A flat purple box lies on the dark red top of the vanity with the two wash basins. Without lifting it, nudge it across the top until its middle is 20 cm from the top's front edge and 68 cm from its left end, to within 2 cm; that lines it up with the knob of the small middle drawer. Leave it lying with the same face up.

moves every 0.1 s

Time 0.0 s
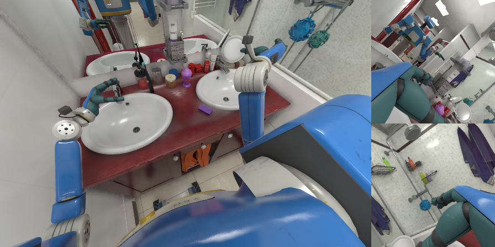C555 R568555373498520598598480506096t515488623i521606624m504606625e571623290 L431586350588498547547506412096t515512623i521394624m504394625e416623232

R500498499 L500499499
Rt507504501i500503499m500501500
Rt537527501i501509496m500509499
R500499498t558557487i503525486m500522495
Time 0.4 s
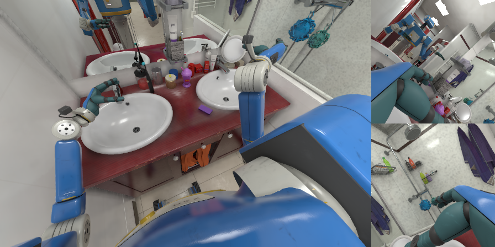C555 R568555373498521598598480506095t538501625i522611622m504612625e571622290 L431586350588498547547506412096t515512623i521394624m504394625e416623232

Rt550582467i505530479m500539482
Rt511588453i504528478m500535479
Rt486562463i503516484m500522484 L500498498
Rt479532481i501505495
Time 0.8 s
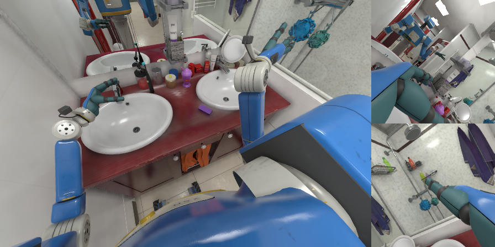C555 R568555373498521598598480506035t567596579i526640601m504651604e571623290 L431586350588498547547506412096t515512623i521394624m504394625e416623232

Rt488510495i499498502m501500500
Rt494495505i493476518m500472518
Rt491479512i491443526m500426517
Rt482465511i493422518m501401481
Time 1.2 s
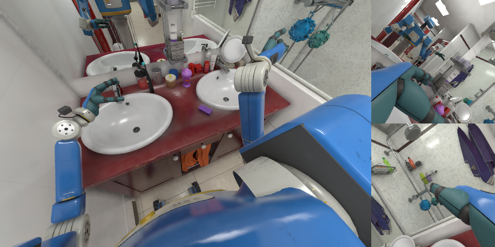C555 R568555373498521598598480506000t553588586i518599626m504599625e571623290 L431586350588498547547506412096t515512623i521394624m504394625e416623231

Rt471456500i497440505m502424454
Rt472463493m502466455
Ri500493499
Rt492490497i500496499
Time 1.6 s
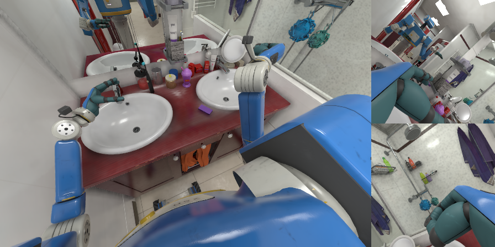C555 R568555373498521598598480506000t524546583i517553626m506543576e571623290 L431586350588498547547506412096t515512623i521394624m504394625e416623231

Rt496498498m500500498
R499503500499499500500t498498498i501495499
R496510502497497499500
R493521505494495498500
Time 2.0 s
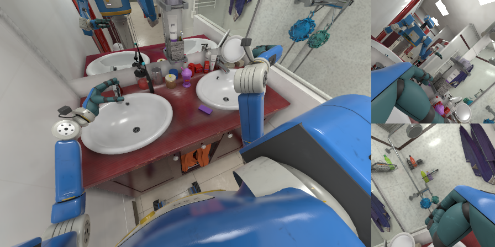C555 R567558374495523597597480510000t522544580i518548624m506544574e571623289 L431586350588498547547506412096t515512623i521394624m504394625e416623231

R490530508492494498500e505505483
R487538510490492497500e507505481
R485543511488491497500e508504480
R485546512488490497500e507504481
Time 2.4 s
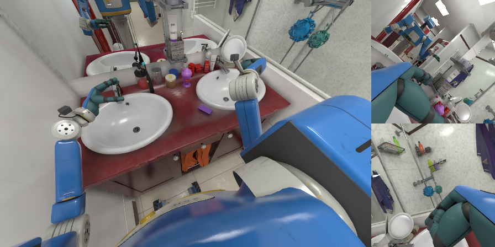C555 R562575378486538592595478523000t521544580i518548624m506544574e573625281 L431586350588498547547506412096t515512623i521394624m504394625e416623231

R485547512488490497500e506503483
R486548511488491497500e506502486
R486547511488491497500e506500489
R486548511489491497500e506500491
